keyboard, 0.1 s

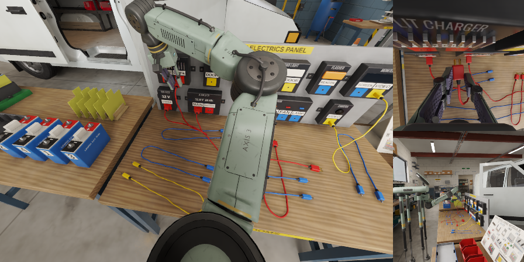R -87 293 565, 25 94 23, 96 -21 -19, 23. Base. Head 8 46. Camera 530, 0 72 70, 100 0 0

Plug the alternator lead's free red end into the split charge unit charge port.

> w4 x23
